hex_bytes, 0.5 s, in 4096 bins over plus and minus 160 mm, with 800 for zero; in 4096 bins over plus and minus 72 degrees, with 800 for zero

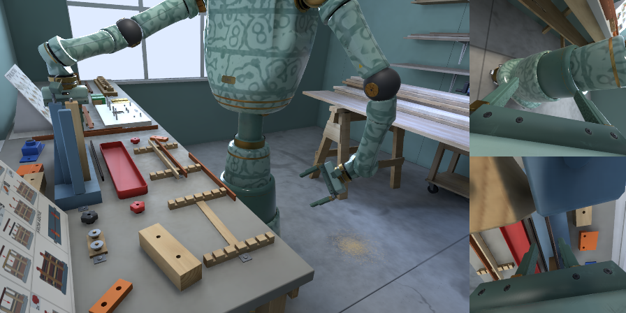R -476 282 829, 0 100 -1, -87 -1 -50, 40. L 294 519 933, -75 62 24, -23 -58 78, 110. Base. Camera 1258, 2 39 92, 100 -4 0

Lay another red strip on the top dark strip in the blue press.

8002DD786800800800A29800800800800800800000800800800
